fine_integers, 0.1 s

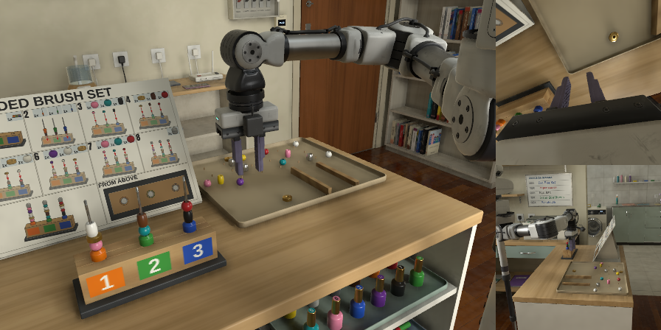R 603 177 123, 1 -2 -100, -17 -99 2, 31. Base. Camera -18 516 426, 81 -44 -39, -49 -87 -3
60264,17692,12276,31073,-2656,180,3115,0,0,0

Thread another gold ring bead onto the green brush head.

61292,13191,9276,31151,-1571,193,3115,-5,13,1
